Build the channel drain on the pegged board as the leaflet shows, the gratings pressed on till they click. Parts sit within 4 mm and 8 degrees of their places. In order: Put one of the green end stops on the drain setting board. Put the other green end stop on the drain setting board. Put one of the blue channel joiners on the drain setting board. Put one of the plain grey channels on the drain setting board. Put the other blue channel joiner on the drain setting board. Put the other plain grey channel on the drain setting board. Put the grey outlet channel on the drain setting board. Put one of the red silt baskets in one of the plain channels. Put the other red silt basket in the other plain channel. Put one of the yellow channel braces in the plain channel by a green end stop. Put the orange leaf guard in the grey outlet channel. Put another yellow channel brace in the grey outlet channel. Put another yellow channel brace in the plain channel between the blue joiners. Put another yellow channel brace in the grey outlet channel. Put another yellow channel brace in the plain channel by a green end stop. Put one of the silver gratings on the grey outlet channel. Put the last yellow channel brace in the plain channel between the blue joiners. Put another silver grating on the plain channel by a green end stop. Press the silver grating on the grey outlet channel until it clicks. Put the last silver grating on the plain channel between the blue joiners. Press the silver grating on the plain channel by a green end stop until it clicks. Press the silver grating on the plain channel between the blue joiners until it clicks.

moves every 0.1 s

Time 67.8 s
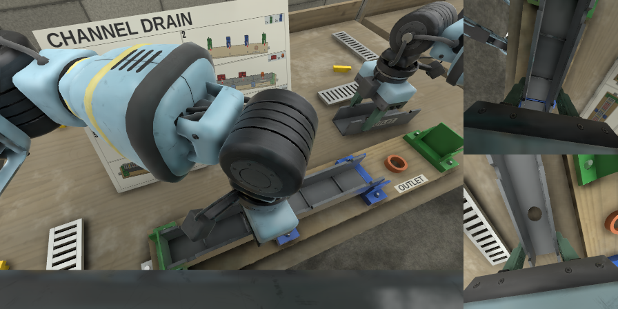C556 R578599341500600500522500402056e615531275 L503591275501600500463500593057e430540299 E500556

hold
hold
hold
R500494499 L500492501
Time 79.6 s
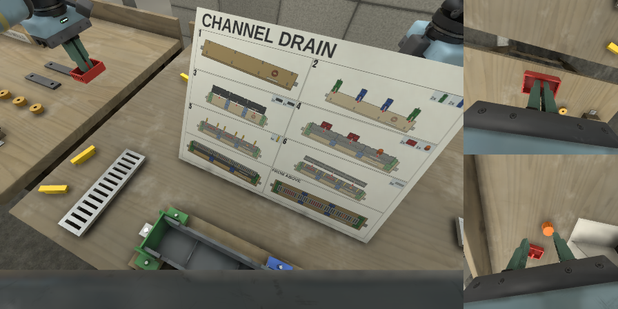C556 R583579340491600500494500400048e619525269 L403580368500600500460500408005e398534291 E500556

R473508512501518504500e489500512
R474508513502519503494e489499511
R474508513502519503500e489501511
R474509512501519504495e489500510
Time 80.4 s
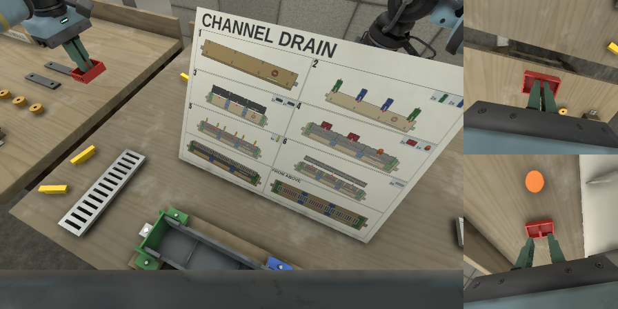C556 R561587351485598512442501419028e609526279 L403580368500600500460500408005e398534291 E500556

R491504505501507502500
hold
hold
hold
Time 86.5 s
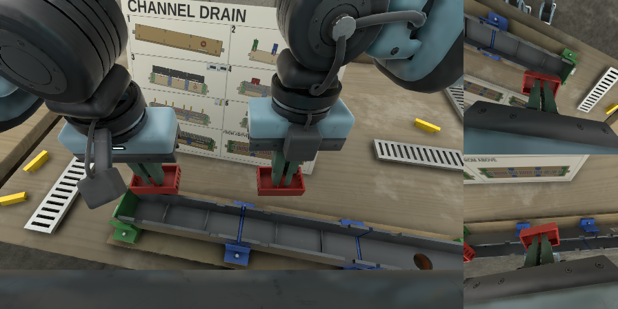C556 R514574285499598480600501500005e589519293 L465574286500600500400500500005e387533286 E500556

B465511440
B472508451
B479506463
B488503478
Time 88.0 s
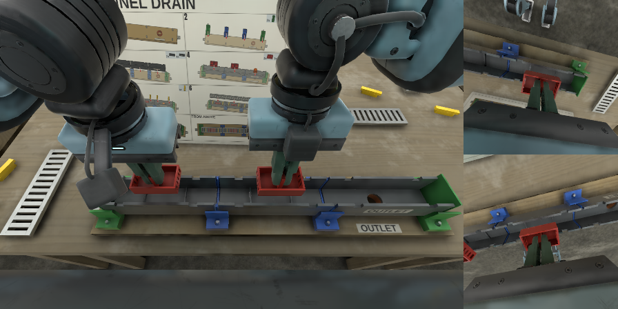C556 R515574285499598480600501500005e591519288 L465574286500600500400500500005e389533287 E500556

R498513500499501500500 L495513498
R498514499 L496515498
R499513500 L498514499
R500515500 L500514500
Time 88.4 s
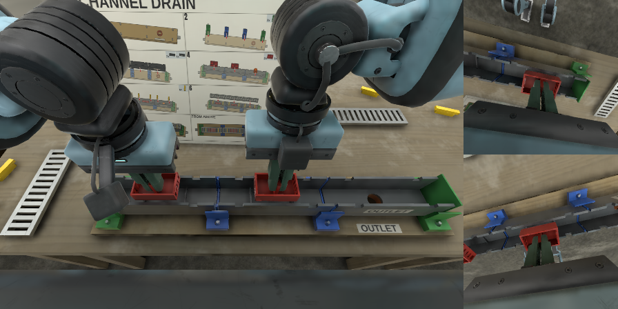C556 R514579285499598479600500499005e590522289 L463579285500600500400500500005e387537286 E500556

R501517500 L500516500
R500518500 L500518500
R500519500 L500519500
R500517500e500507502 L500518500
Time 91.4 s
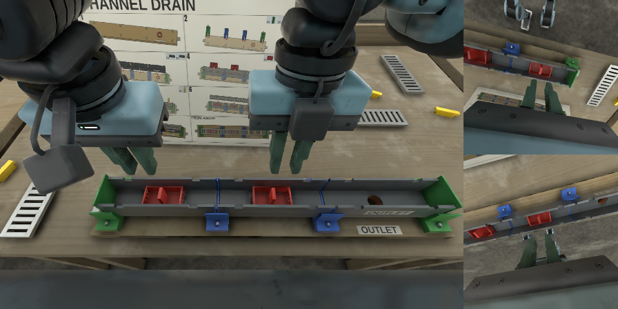C556 R514565285499598480600501499018e590514288 L463565285500600501400500500018e389529287 E500556

B542500500
B552500501
L500501503 B557500501
B559500500
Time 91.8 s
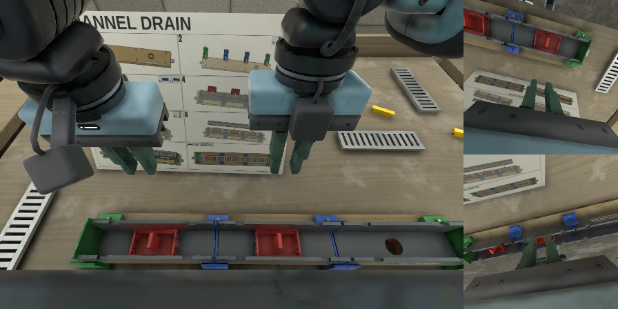C556 R514565285499598479600501499018e590514290 L463565285500600501400500500018e389528289 E500556

B556500500
B549500500
B538500500
B525500500
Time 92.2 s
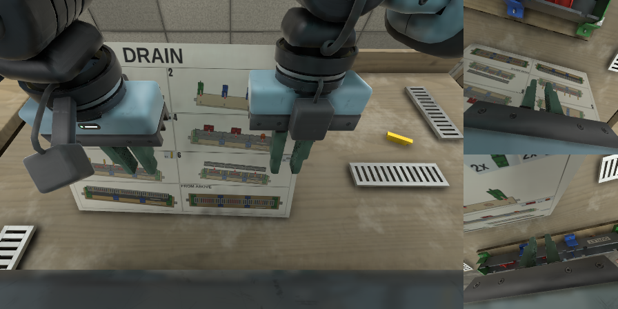C556 R514565285499598479600501499018e590514286 L463565285500600500400500500018e389528285 E500556

B510500501
hold
hold
hold
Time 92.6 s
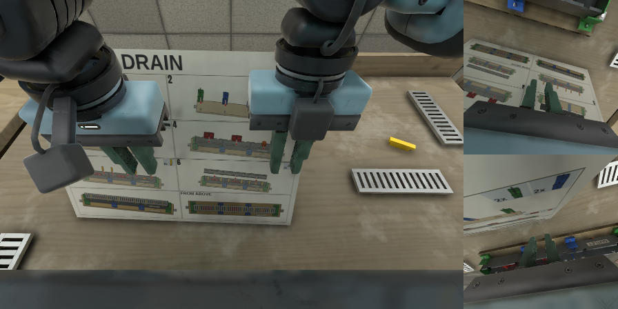C556 R514565285499598479600501499018e590514288 L463565285500600500400500500018e389529286 E500556

hold
hold
hold
hold
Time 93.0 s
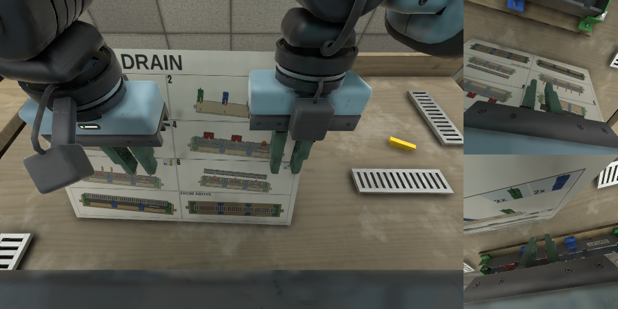C556 R514565285499598479600501499018e590514287 L463565285500600500400500500018e389529286 E500556

R509495502500505500503 L485499500500496500500e484490487
R519489504500510501506 L469497500500492500503e467489475
R526483505501513501500 L457495502500489500500e459500468
R530482508501516500503 L450495505499487500503e458507463
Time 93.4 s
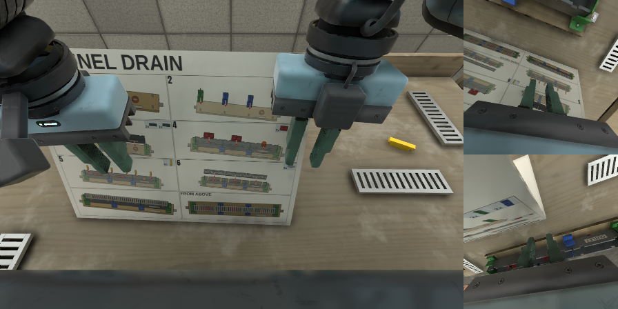C556 R521560286495598480599502486024e598513282 L452564285500600501401500490021e377526277 E500556

R533485514500518500500 L447496505499487500500e459507458
R532489519500518501504 L447498504500488500500
R528495526500518501500 L446501504500488499500
R521499531499517500503 L446503505499487499504
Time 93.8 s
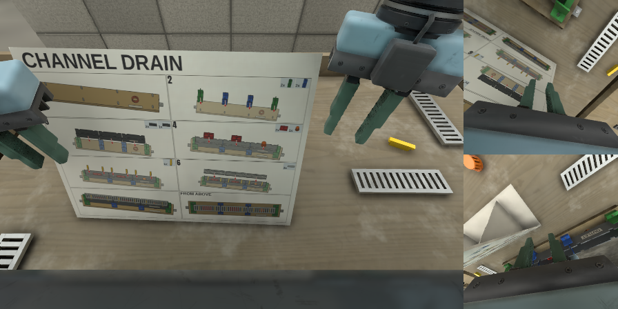C556 R535556295489598483591503459031e610514274 L428563287502600500404502471022e360531257 E500556

R511504535499517499500 L447505511499487500500
R502508538499517499504e493500506 L450507518500487500500
R494511540499518500500e486499511 L456509527500486499500
R487512540500518500503e482503515 L461511535500485499503
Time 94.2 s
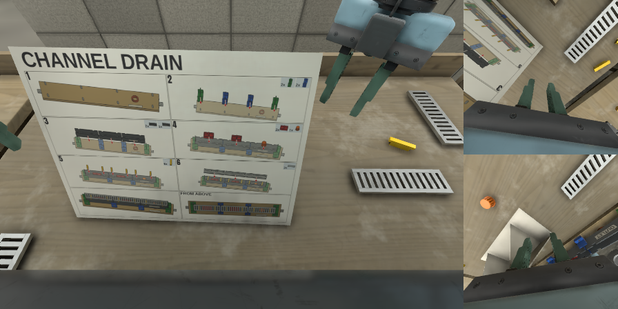C556 R538558309485598483579502439038e608515277 L409565293503600499411503454026e353535243 E500556

R483516538500517500500e479507518 L469513541500486500500
R481520536500518500504e478506517 L475515546501486501500
R482522532500518500500 L481516549501486501500
R482524529500518500503 L485517550501486501503e513501529
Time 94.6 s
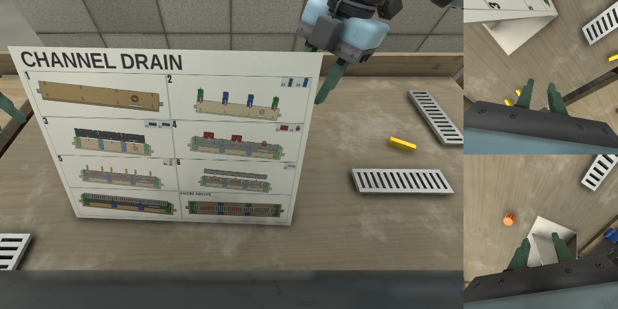C556 R530566327481597487557501418045e598517284 L394572314504600500425503434029e356537249 E500556

R482526527501517499500 L486519550501486501500e515500530
R481528525501517499504 L487520550501486501500e518501533
R478529525501518500500 L488522549500486502500
R476528525501517500500 L490521550500485502503
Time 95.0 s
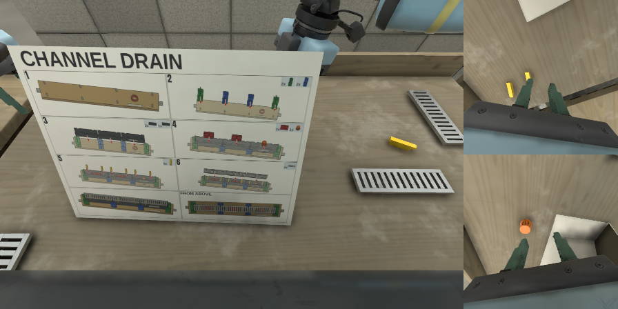C556 R521578338479598493533500406052e589522290 L388580335503600500441502419032e363537263 E500556

R480524521501515500500 L494521551500486502500
R486520515500511500500 L497520550500487502500
R493511508500506500500 L498517543501489501500
R497504503501502500503 L498513534501491501500
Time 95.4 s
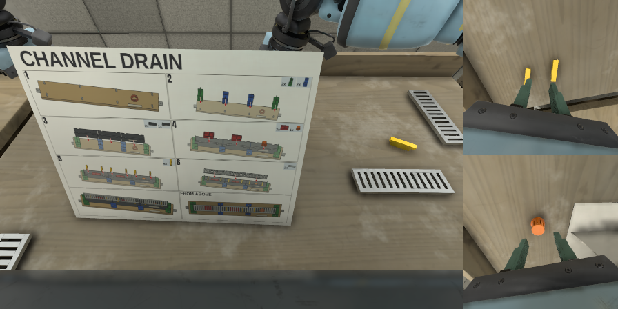C556 R515586345479598496517500401052e581526293 L385589355501600499458500409035e378540279 E500556

L500507521501495501500
L502502509
hold
hold
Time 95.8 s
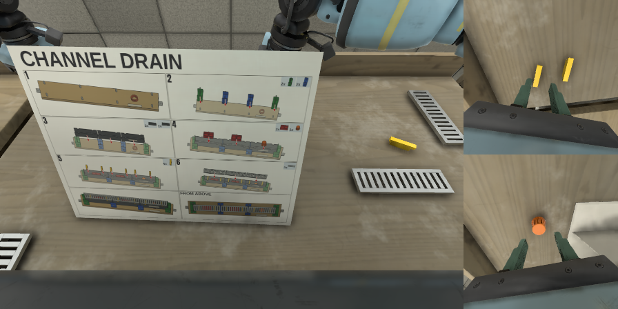C556 R515587345479598498517501401055e581526294 L384591361500600500462500408035e384540284 E500556

hold
hold
hold
R502512501 L502512503500499500500
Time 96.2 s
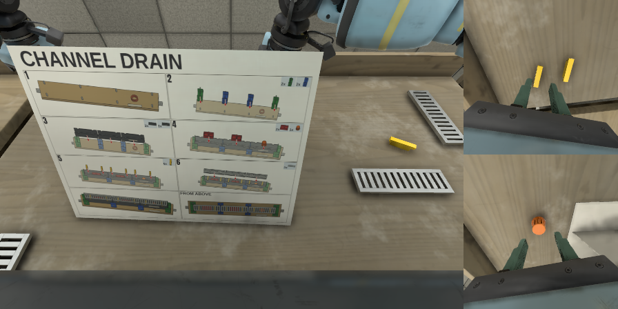C556 R515586345479598498517501401055e581526294 L384591361500600500462500408035e384540284 E500556

R503524502 L504525505
R503529502 L504529504500499500500
R501525501500500499470 L502524503500499500474e504508500
R500515499 L500515501e503503500
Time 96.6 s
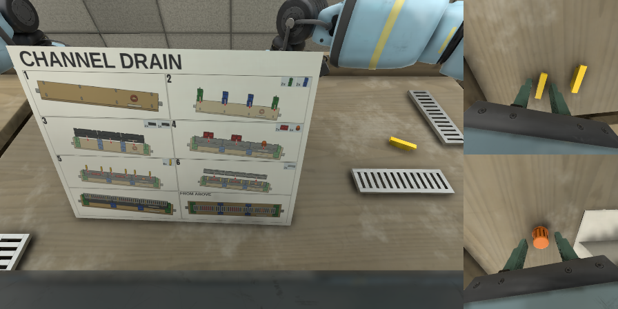C556 R516597346479598497517501401051e581532294 L386602362500600500463500407029e387545285 E500556

R499506500500500500500 L500506500
R500502500
L500501500500500500496
hold
R500502500500500500494
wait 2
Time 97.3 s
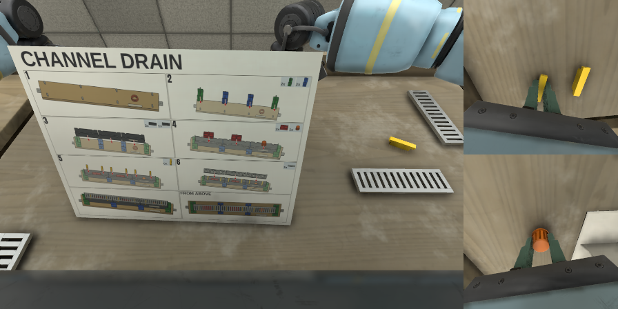C556 R515599346479598497517501401029e581533295 L386603363500600500464500407011e387545286 E500556

hold
hold
R507493497500497500500 L501491495
R515486494500493500500 L502481489
R524483491500488500500 L503470481
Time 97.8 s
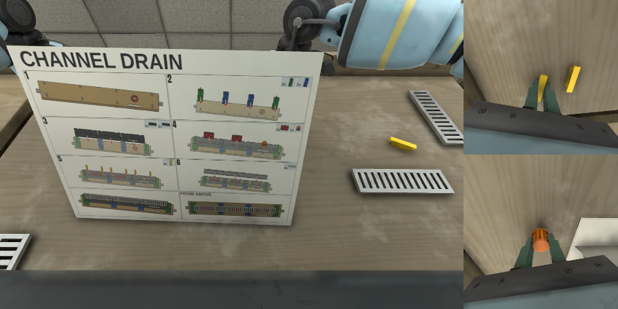C556 R520595344480598496524501403029e584531293 L386597359500600500464500407011e383544283 E500556

R530487487500484500500e523491491 L504464475
R532490487500483500500 L503460475
R532491487499482500500 L504458477
R531492486499482501500 L504459478
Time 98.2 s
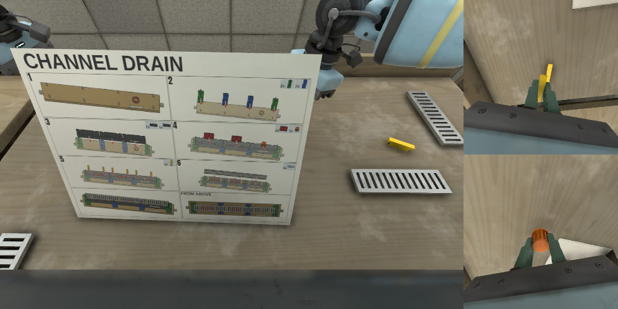C556 R534591339481598491549501413029e595530289 L388581349500600500463500407011e373538275 E500556

R530490485499482501500 L503458478
R528490482499481500500 L503460476
R526489479500481500500 L504464475
R523489476500482500500 L504476475
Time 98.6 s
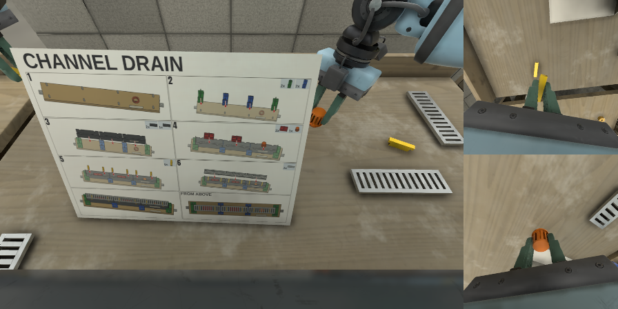C556 R546587330484598486571502430029e605529282 L389564338500600501463501407011e368533269 E500556

R519489473499483500500 L503489478
R512489470499482500500e517494485 L502497486
R507488467500482500500e514492486 L501499494e495498494
R503488465500482499500e514493486 Le499496496
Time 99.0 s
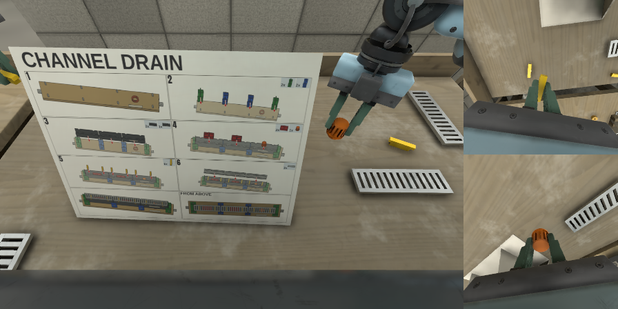C556 R551581316489598482588501452029e613526275 L390562332500600500463500407011e365532264 E500556

R501489464500482499500e510494489
R497489465500482500500
R495489465499482500500
R494489466500482500500
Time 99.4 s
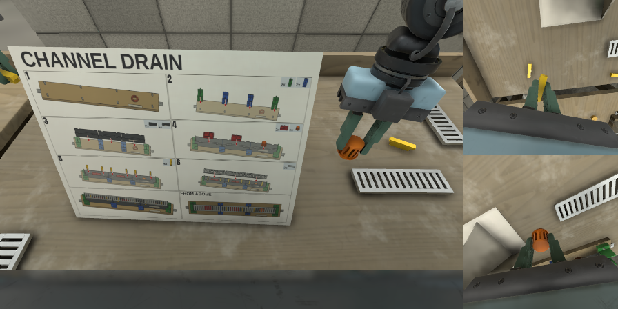C556 R549576300495598480598501478029e617524271 L390562333500600500463500407011e365531264 E500556

R493490467500483499500
R493491471500485499500
R495494478500488500500e500493498
R497496488499493500500
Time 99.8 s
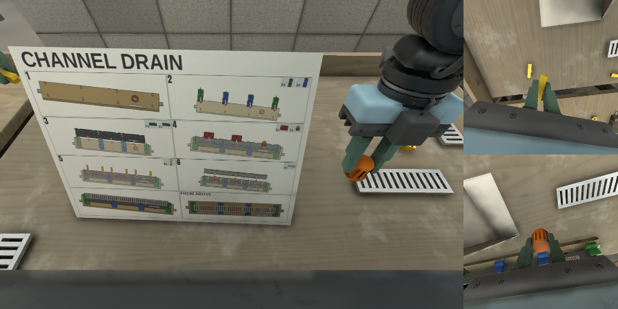C556 R546573289499598480600500499029e617521270 L390562333500600500463500407011e365531264 E500556

R499499496
hold
hold
B499500500
B493497500
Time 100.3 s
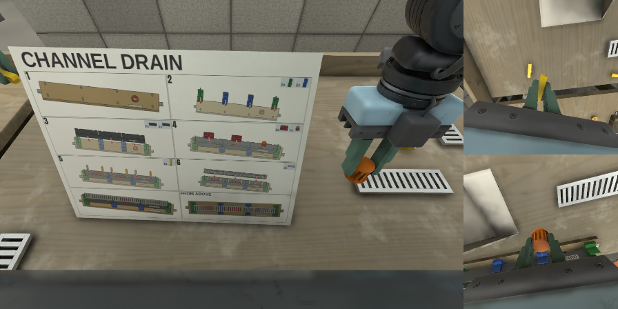C556 R546573288500598479600500499029e617521270 L390562333500600500463500407011e365531264 E500556

B481493500
L501498498501500500500 B468488500
B457484500
B449481499
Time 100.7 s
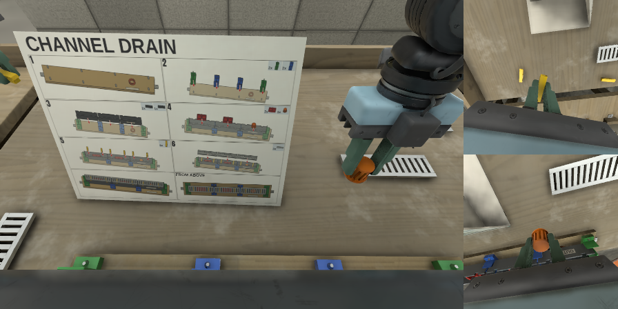C556 R546573288500598479600500499029e617521270 L390562333500600500463500407011e365531264 E500556

R501499499 B445480499
B444479500
B447480500
B453483499
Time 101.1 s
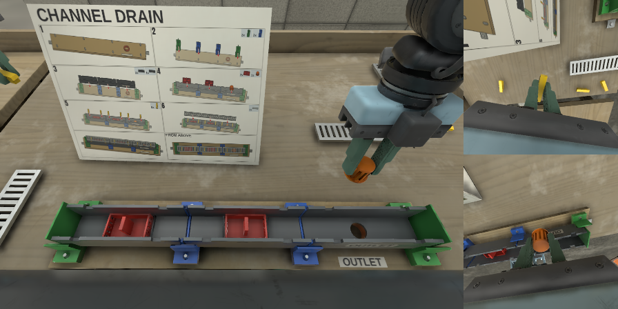C556 R546573289500598480600500499029e617521271 L390562333500600501463501407011e364531264 E500556

B462486499
R499501502500500500500 B474490500
B488495500
hold
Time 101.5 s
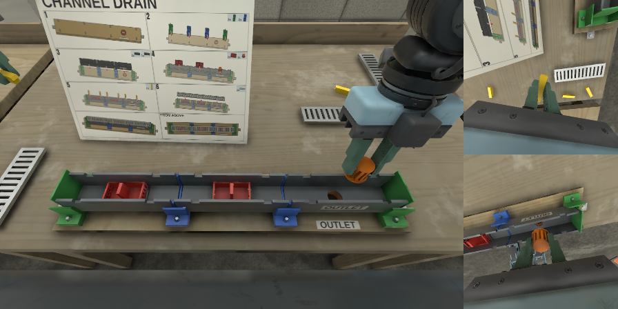C556 R546573289499598480600500499029e617521271 L390562333500600501463501407011e364531265 E500556

hold
hold
hold
L501499498
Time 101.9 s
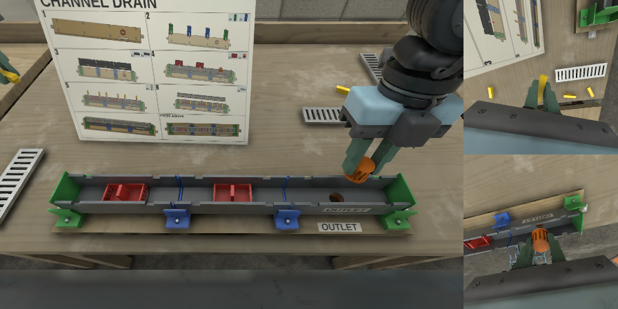C556 R546573289500598480600500499029e617521270 L390562333500600500463501407011e364531264 E500556

hold
hold
hold
hold
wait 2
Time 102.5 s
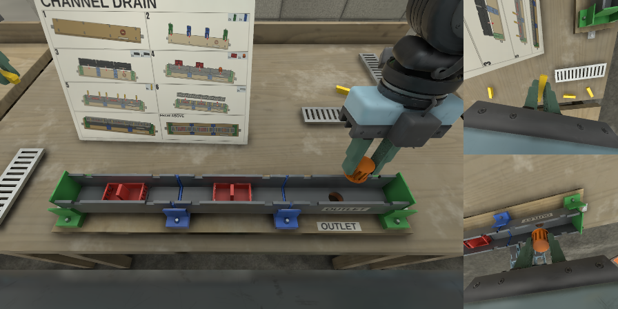C556 R546573289500598480600500499029e617521270 L390562333500600500463501407011e364531264 E500556

R499505494499500500500
R498511489
R498513492
R499512497499500501500
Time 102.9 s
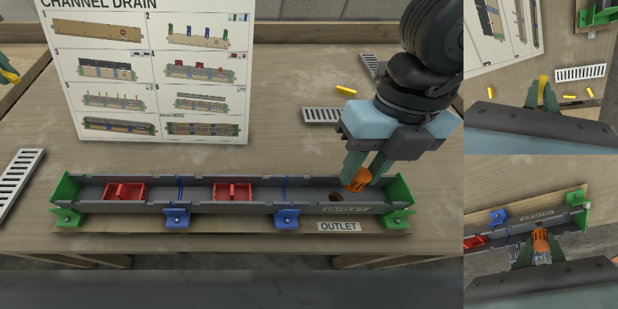C556 R546577286500598479600500499029e618523270 L390562333500600500463501407011e364531264 E500556

R500512499
R501513500500500500500
R500515500
R500518500
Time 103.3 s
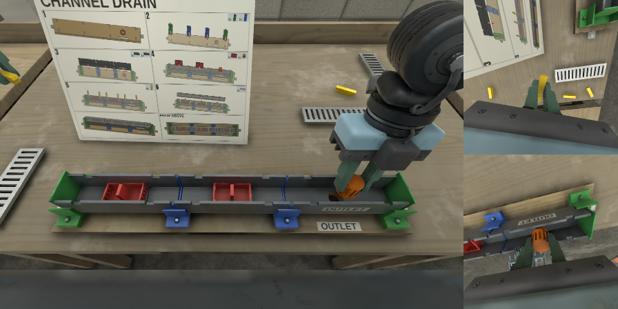C556 R546583285499598478600501499029e618526271 L390562333500600500463501407011e364531264 E500556

R500520500e499506502
R500519500
R500516500
R500513500
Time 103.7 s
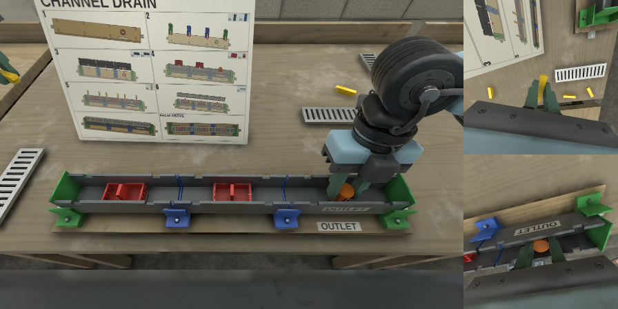C556 R546591285499598478600501499029e618529272 L390562333500600500463501407011e364531264 E500556

R500507500
hold
hold
R500502500500500500513
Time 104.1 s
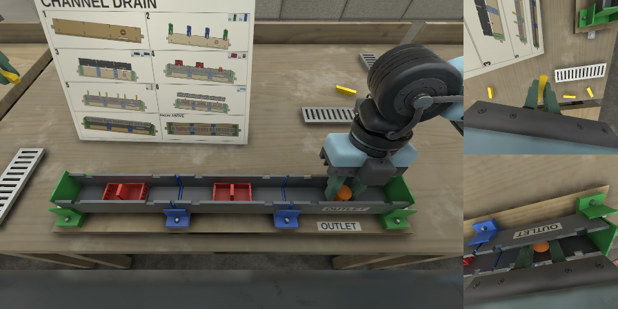C556 R546592285499598479600501499029e618530272 L390562333500600501463501407011e364531264 E500556

hold
hold
hold
R500497500 L501499499500499500500
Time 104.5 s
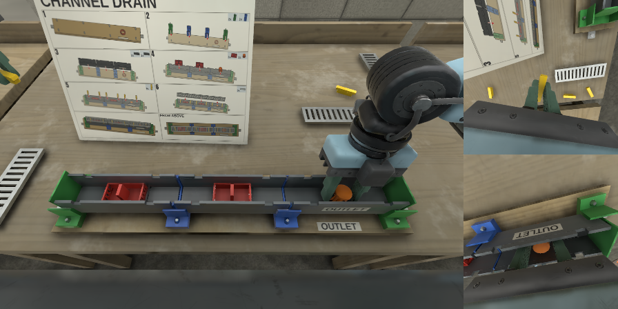C556 R546593285499598479600501499042e618530272 L390562333500600500463501407011e364531264 E500556

R500485500 L507498496500495500500
R501474501500501500500 L513496492500490500500
R506473506501505500500 L519497488500485500500
R512477512502509500500 L524499486500482500500
